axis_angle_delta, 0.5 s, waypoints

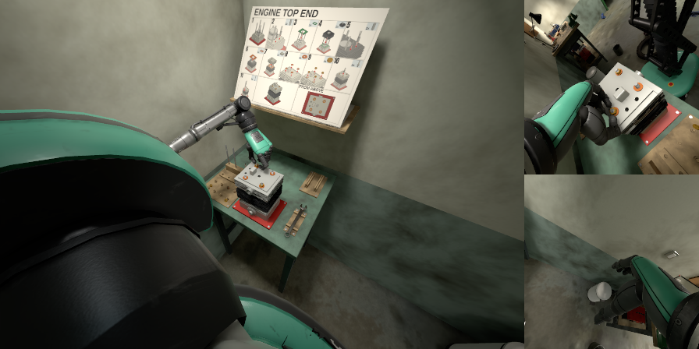R 379 -440 493, 0 0 -100, 100 0 0, 96, tips 15 -12 123, 21 106 124, 4 106 125, -13 107 122, -28 104 102. L 412 407 186, 0 0 -100, 11 99 0, 9, tips 17 -30 106, 17 -65 108, 6 -43 74, -10 -41 64, -22 -40 57. Base. Head 43 45. Camera 65 55 640, 51 48 -71, 68 -73 -1

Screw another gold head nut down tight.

right position: -0.1 0.0 0.0
left position: -0.2 0.5 0.0; rotation: 0.00 0.00 1.00 48.0; gripper: 0.9; thumb: 0.0 0.0 0.0; index: 0.0 0.0 0.0; middle: 0.0 0.0 -0.1; ring: 0.0 0.1 0.1; little: 0.1 0.0 0.2
base: 0.0 0.0 0.0
